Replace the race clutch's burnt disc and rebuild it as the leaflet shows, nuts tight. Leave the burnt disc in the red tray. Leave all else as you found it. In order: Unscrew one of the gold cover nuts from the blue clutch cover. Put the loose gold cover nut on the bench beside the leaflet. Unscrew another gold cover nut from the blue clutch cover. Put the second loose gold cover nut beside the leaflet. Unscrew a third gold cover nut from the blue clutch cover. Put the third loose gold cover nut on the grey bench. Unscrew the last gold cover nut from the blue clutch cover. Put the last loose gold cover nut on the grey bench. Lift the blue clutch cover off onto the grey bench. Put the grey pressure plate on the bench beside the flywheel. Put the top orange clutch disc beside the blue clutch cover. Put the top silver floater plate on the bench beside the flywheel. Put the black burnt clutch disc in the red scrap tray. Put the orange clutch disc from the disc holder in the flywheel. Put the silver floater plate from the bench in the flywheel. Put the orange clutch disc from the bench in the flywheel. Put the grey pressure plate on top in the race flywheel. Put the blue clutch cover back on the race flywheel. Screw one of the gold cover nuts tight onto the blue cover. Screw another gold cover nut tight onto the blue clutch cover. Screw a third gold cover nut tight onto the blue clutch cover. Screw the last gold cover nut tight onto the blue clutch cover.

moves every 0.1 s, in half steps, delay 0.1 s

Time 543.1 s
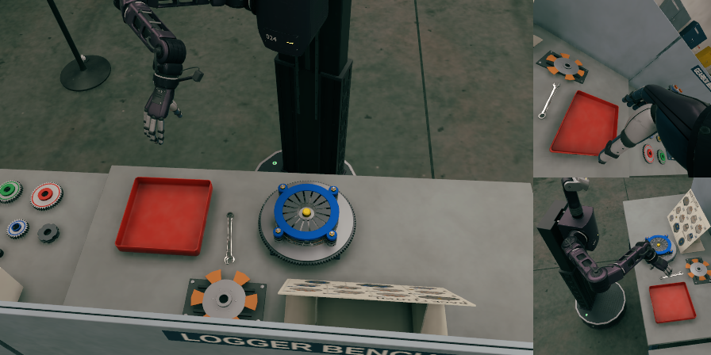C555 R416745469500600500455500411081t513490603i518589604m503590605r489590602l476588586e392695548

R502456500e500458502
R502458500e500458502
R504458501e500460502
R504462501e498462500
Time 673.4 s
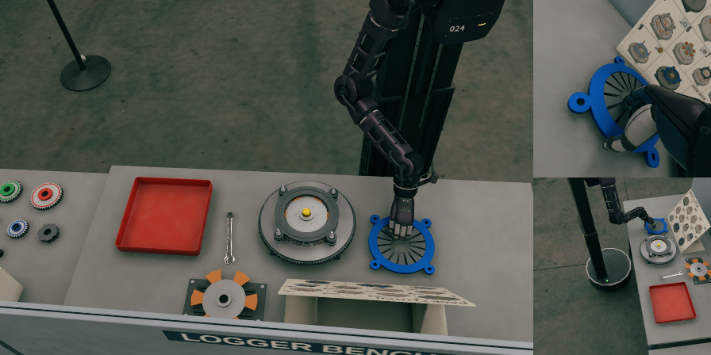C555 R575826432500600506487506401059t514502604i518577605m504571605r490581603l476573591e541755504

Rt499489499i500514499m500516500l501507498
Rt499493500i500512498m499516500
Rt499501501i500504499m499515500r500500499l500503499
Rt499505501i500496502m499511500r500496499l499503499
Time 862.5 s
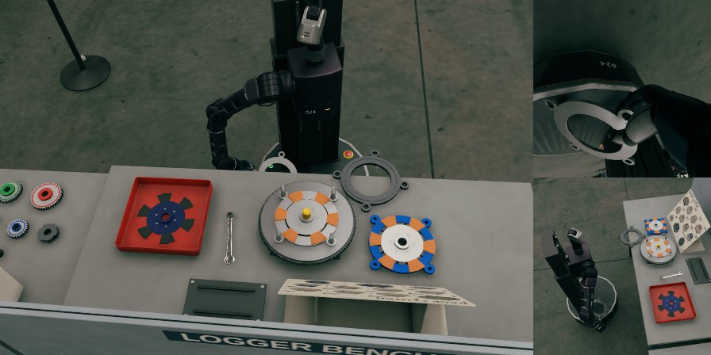C555 R456962583597523489487582556027t513520605i520560605m505558606r492534556l482533550e425867592

R502500499t500505500i500496500m500494500
Rt500504500i500496500m500494500
Rt500505500i500496500m500494500
Rt500505500i500496500m500494500
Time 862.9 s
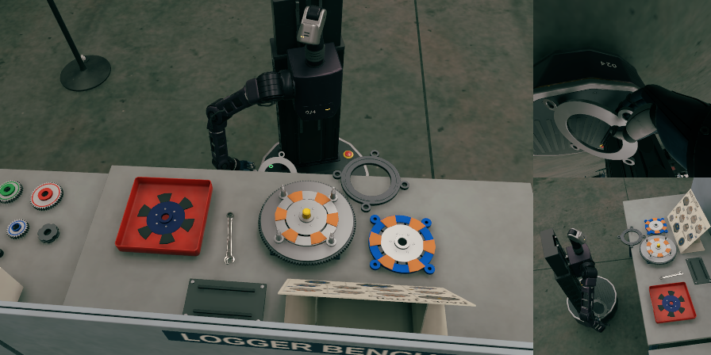C555 R456962583597523489487582556015t513525605i520555605m505551606r492534556l482533550e425867592

Rt500505500i500496500m500494499
Rt500505500i500495500m500494499
Rt500501499i500495500m500499499
Rt500500499i500495500
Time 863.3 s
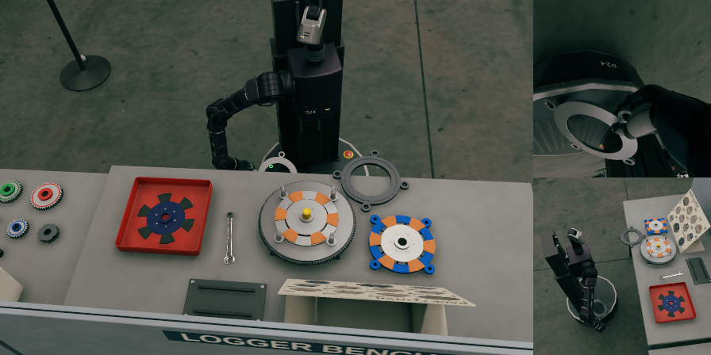C555 R456962583597523489487582556006t513529605i520549605m505546606r492534556l482533550e425867592

Ri500495500
Ri500495500
Rt501509497i499496498m500496498l501500499
Rt503527488i497489494m499488493r500500498l501500498
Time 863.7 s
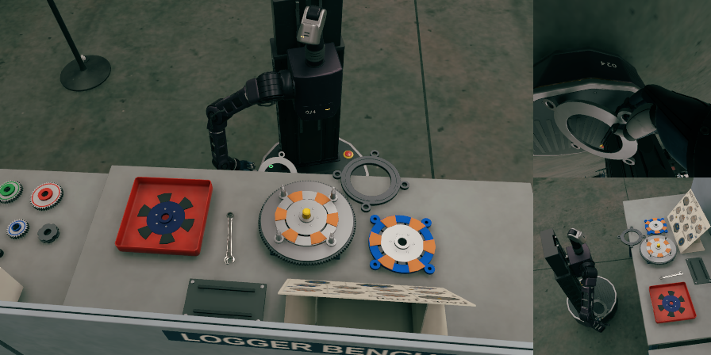C555 R456962583597523489487582556005t513528604i520545606m505546605r492534556l482533550e425867592

Rt506540475i495482489m499481488
Rt507542471i495479488m499479486r500500497l500500498
Ri495479488l500500498
Rt507539472r500500498
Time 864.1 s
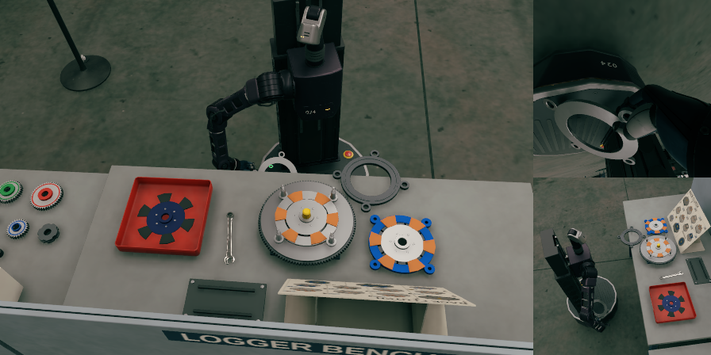C555 R456962583597523489487582556000t513532603i520545605m505545605r492533553l482533548e425867592

Ri495478487m498479485r500500498l501500498
Rr500500498
hold
Rr500500498l500500498
R499498498501500502500
R500494494500500504500
R501492491499498509500r500501498l500501499
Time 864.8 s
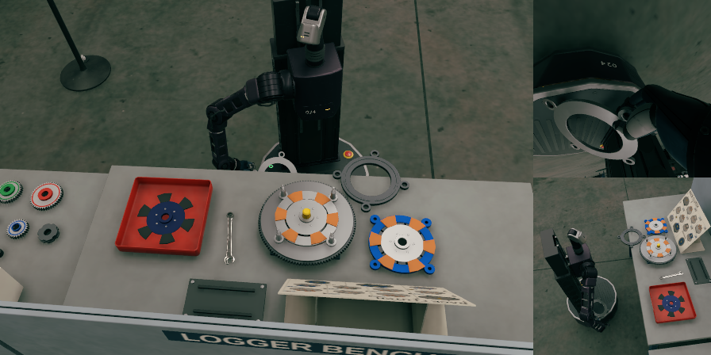C555 R456962583597523489486582556000t513533603i519545605m505545605r492533549l482533544e425866592

R502490488498496512500
R505488485498494512500
R506486483499494513500
R507486480497494514500
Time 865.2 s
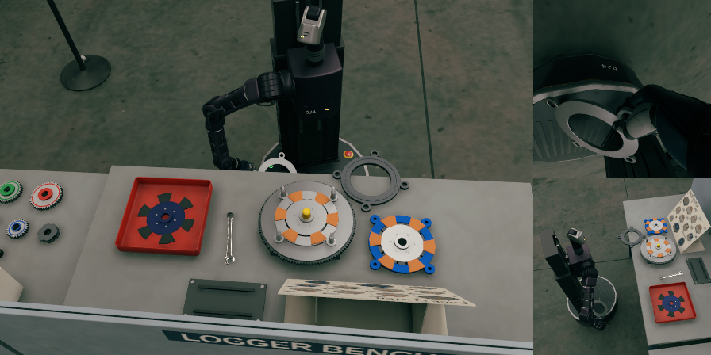C555 R456960581595529492480581555000t513533603i519545605m505545605r492534548l482534544e422863592

R508486477496494517500t506539473r499501499l500501499
R508486477495492519500
R512488476496492521500
R514486475494492524500
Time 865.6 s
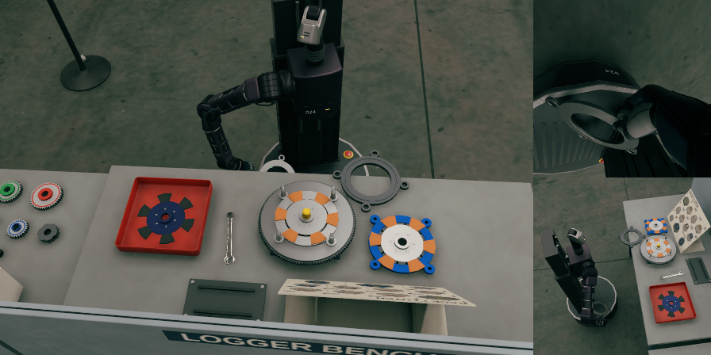C555 R457958578592540495468579552000t512532603i519544605m505545604r491535547l482535543e417858589

R516480474494492524500i496479488m498478485r500502500
R517472474494490524500
R517466474496490523500e483478474
R515470479497494519500e487482484
